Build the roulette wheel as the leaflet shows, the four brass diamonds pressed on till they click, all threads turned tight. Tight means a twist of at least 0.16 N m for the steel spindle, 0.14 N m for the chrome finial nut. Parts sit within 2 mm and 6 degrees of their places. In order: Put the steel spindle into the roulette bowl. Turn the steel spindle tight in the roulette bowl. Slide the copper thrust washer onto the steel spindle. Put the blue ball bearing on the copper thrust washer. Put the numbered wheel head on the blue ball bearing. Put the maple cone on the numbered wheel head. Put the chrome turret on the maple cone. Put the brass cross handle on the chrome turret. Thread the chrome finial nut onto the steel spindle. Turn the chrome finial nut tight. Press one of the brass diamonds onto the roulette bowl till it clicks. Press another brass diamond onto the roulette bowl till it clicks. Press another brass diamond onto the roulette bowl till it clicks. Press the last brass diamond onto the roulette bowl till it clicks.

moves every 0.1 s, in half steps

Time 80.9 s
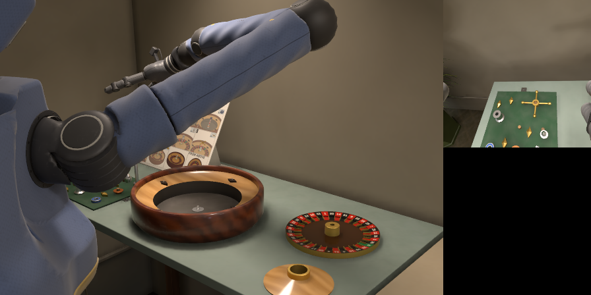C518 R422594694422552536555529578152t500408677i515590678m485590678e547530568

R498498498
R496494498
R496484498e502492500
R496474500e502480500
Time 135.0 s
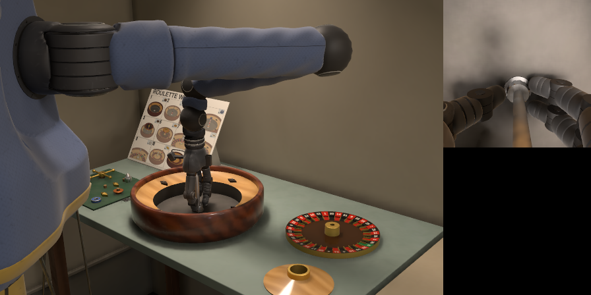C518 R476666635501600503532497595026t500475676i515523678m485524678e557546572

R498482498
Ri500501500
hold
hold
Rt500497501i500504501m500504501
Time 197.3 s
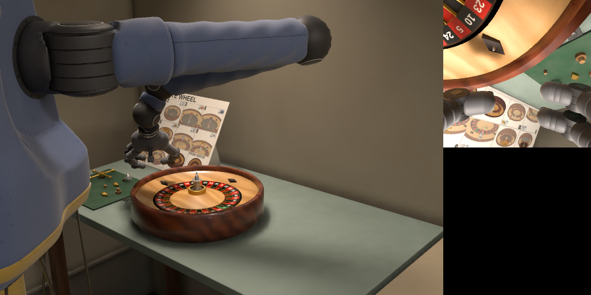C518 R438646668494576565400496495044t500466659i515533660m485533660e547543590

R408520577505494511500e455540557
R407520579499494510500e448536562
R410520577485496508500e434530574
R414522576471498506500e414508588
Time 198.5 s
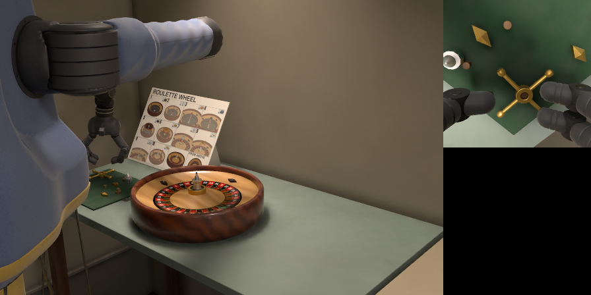C518 R390661711490599503401490499044t500466659i515533660m485533660e480546642

R465508526492500497500
R487500510
hold
R500498498
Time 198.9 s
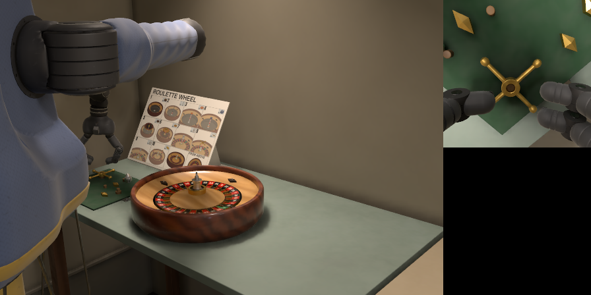C518 R386662714491600500400491499044t500466659i515533660m485533660e471547645

hold
R498520502
R498546504e481526506
R498554502500498500500
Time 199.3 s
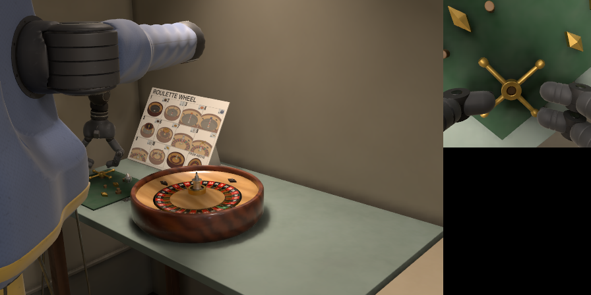C518 R386667715491600500400491499044t500466659i515533660m485533660e470549646

R498542498
R498522498
R498506498
hold
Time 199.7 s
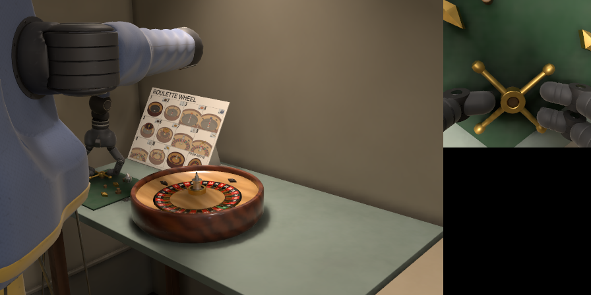C518 R386674715491600500400491498044t500466659i515533660m485533660e469553645

hold
Rt500503500i500498500m500498500
Rt500506500i500495500m500495500
Rt500506500i500495500m500495500
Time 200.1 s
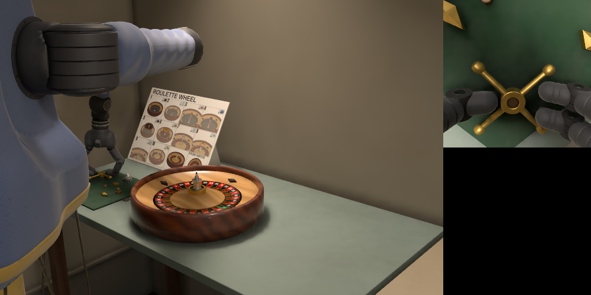C518 R386674715491600500400491498038t500470659i515530660m485530660e469553645

Ri500495500m500495500
Rt500503500i500495500m500495500
Ri500495500m500495500
Rt500498500i500499500m500499500
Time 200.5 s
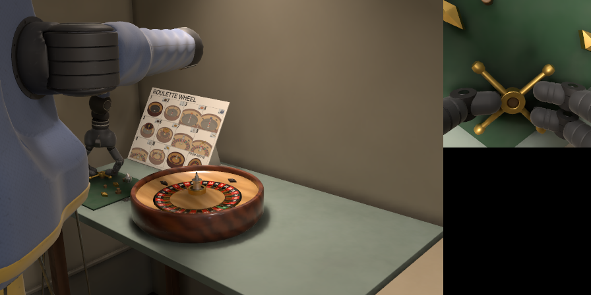C518 R386674715491600500400491498031t500472659i515525661m485525661e469553645

Rt500500499i500498499m500498499
Rt500505497i500496498m500496498
Rt500509496i500494497m500494497
Ri500494497
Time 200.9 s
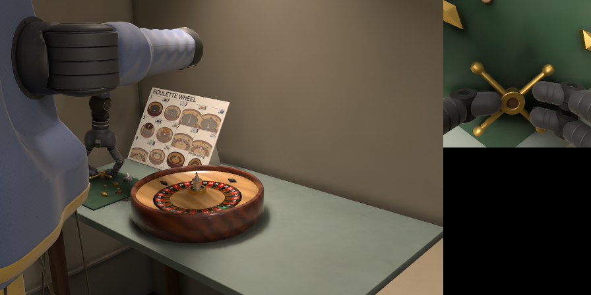C518 R386674715491600500400491498029t500473658i515525660m485525660e469553645

Rt500508497i500492497m500492497
Rt500508497
hold
Ri500492497m500492497
hold
R498486498
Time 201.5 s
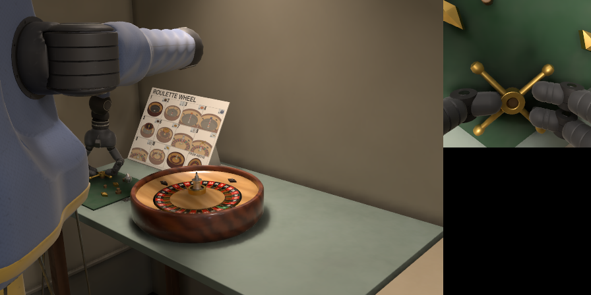C518 R386674715491600500400491498029t500473658i515524660m485524660e469553645

R500472496
R516462482
R539456463
R561450445
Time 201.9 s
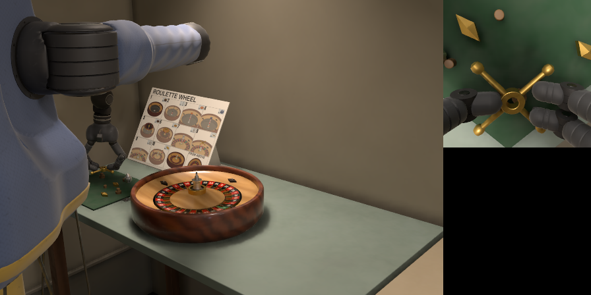C518 R388668712491600500400491498029t500473658i515524661m485524660e477549643

R575450431e591444467
R582452424e593432463
R582452422e596448454
R585458420
